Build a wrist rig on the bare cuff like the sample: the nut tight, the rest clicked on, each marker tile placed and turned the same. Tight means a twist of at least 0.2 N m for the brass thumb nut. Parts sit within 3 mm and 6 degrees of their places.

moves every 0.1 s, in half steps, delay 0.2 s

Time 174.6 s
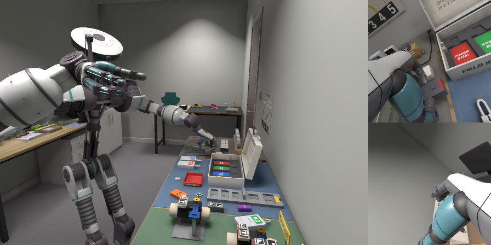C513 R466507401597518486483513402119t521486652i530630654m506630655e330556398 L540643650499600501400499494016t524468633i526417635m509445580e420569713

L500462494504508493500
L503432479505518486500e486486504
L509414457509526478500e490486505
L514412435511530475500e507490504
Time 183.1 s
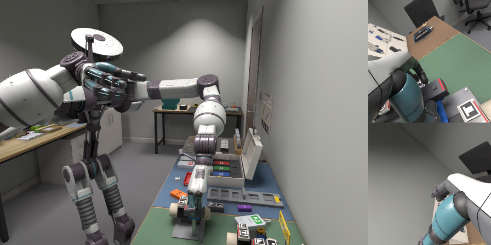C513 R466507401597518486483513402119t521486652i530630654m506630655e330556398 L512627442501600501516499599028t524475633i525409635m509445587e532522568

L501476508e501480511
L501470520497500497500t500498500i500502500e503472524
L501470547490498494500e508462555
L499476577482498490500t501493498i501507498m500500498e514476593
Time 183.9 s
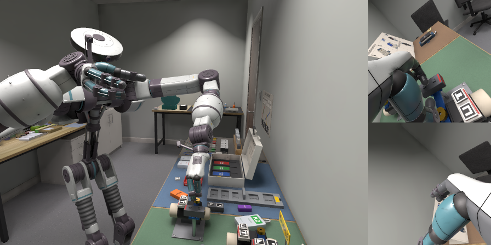C513 R466507401597518486484513402119t521486652i530630654m506630655e330556398 L511618458509599488515511598019t524470633i525415634m509445592e536522595

L487508611473494479500
L483514621478492480500
L481514624482490484500
L480516619491488492500e450538632
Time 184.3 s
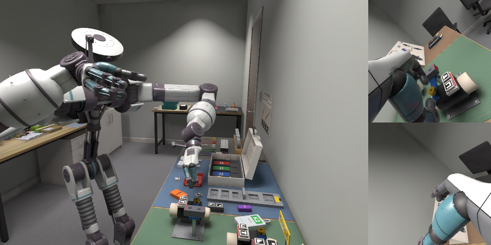C513 R466507401597518486484513402119t521486652i530630654m506630655e330556398 L510619478523593471513527595021t524470633i525413635m509445593e532543629

L479522615501488501500e453510611
L480522610506488505500e454494601
L479526612509488508500e449492597
L477526613512488511500e446484594
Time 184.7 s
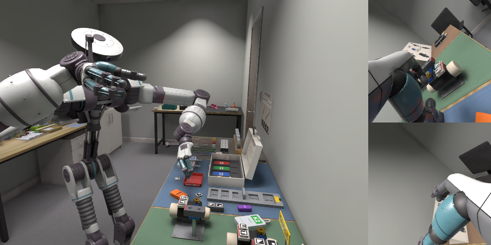C513 R466507401597518486484513402119t521486652i530630654m506630655e330556398 L506622503528591469506531595021t524470634i525413635m509445593e522548654

L476526612516488512500e447476584
L474528611519488517500
L474530608524490524500
L475534606526490528500
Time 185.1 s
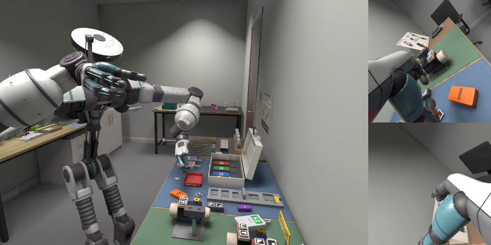C513 R466507401597518486484513402119t521486652i530630654m506630655e330555398 L501627526525594478496524597021t524470634i525413635m509445593e511544672

L477536602526492528500
L476542596523494526500
L477546586516494522500
L484544560509496514500
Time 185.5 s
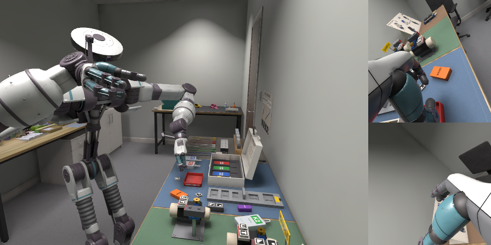C513 R466507401597518486483513402119t521486652i530630654m506630655e330556398 L495634549508600495487506599021t524470634i525413635m509445593e499539685

L491536535
L498522511
hold
hold
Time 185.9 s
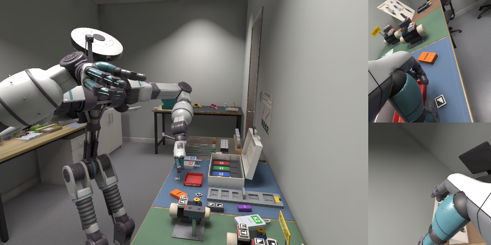C513 R466507401597518486483513402119t521486652i530630654m506630655e330556398 L491642560500600500485500599021t524470634i525413635m509445593e495538689

hold
L499516501
L496534502
L496546502
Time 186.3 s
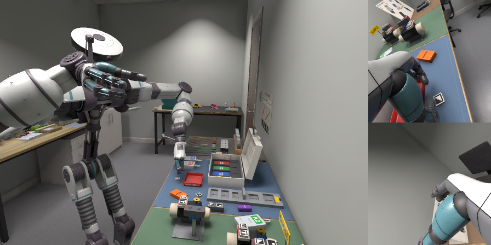C513 R466507401597518486483513402119t521486652i530630654m506630655e330556398 L491642560500600501485499599021t524470634i525413635m509445593e495539689

L499546501
L501538501
L499526501
L500514500
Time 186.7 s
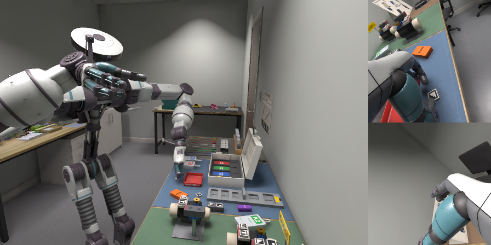C513 R466507401597519486483513402119t521486652i530630654m506630655e330556398 L491651561500600501485499599021t524470634i525413635m509445593e499541686

L500508500
hold
hold
Lt500498500i500502500
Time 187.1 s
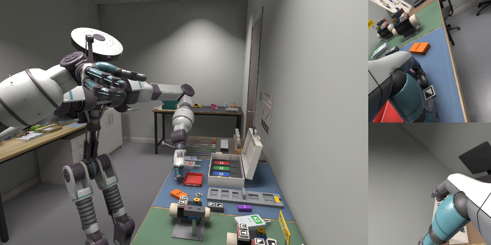C513 R466507401597518486483513402119t521486652i530630654m506630655e330556398 L491654561500600501485499599021t524470634i525413635m509445593e499542685

Lt499495500i500505500
hold
Lt500497500i501505500
Li500505500
Lt500499500i500505500
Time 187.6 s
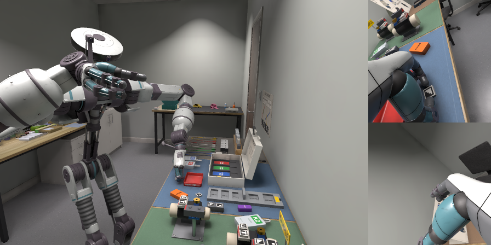C513 R466507401597518486483513402119t521486652i530630654m506630655e330556398 L491654561500600501485499599014t524466634i526418635m509445593e499542685

Lt500498500i500505500
Lt500497500i501505500
Lt500501500i500501500
Lt500498498i500502498m500500499
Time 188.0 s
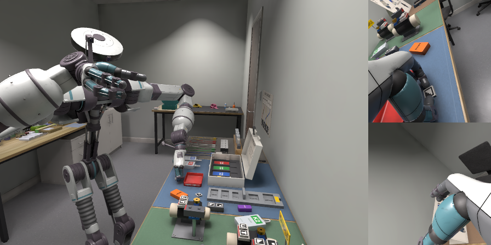C513 R466507401597518486483513402119t521486652i530630654m506630655e330556398 L491654561500600501485499599010t524464634i526423636m509445593e499542685

Li500503498m500500497
L500496500t501496499i501503499m500501496
L500488500i501504499m500500496
L500480500t501495498i501505498m500500496
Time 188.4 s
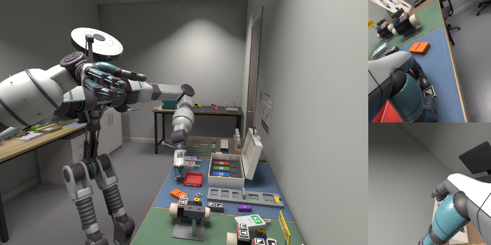C513 R466507401597518486483513402119t521486652i530630654m506630655e330556398 L491654561500600501485499599009t524464633i526424635m509446590e499542685

L500474500t500494498i500506498m500500496
L500466500t500493498i501506498m500500496
L500462500t500492497i501507497m500500496
L500474500
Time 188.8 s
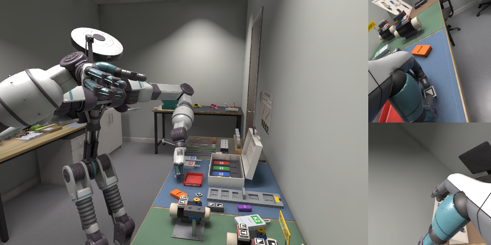C513 R466507401597518486483513402119t521486652i530630654m506630655e330556398 L491649561500600501485499599009t524464634i526424636m509446585e497540687

L500490500t501491497i501508497m500500497
hold
Lm500499497
hold
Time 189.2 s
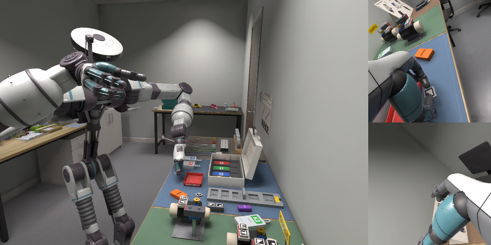C513 R466507401597518486483513402119t521486652i530630654m506630655e330556398 L491645561500600501485499599009t524464634i526424636m509445581e496539688

L501490496500504497500
L503478487497510495500
L507466468494520489500
L511462448492528482500
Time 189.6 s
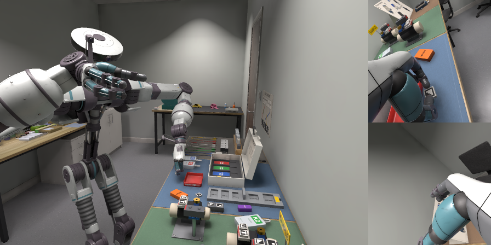C513 R466507401597518486483513402119t521486652i530630654m506630655e330556398 L491643559502600500488500599009t524464634i526424636m509444579e496539688

L514462433490532481500
L515468428489534479500e545504452
L515470425489534479500
L517472424490534478500
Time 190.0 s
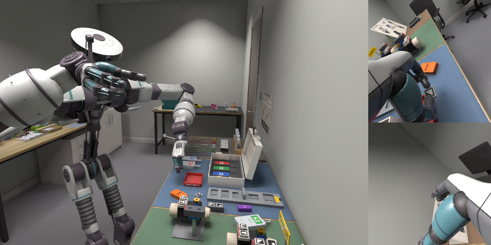C513 R466507401597518486483513402119t521486652i530630654m506630655e330556398 L494636547514599492510507599009t524464634i526424636m509444579e502540682

L514478424490534481500
L515480423492534482500
L515480423495536485500
L516478421498538485500e559472416
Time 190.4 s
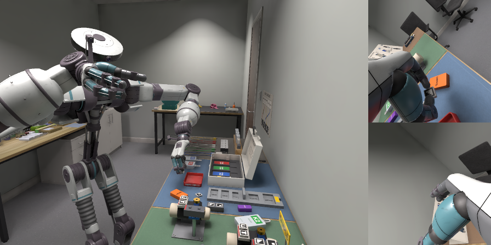C513 R466507401597518486483513402119t521486652i530630654m506630655e330556398 L498631530524595481535510593009t524464634i526424636m509444579e513540669

L515480423499538486500
L514482421501538487500
L512482420503538487500
L511484419505538488500
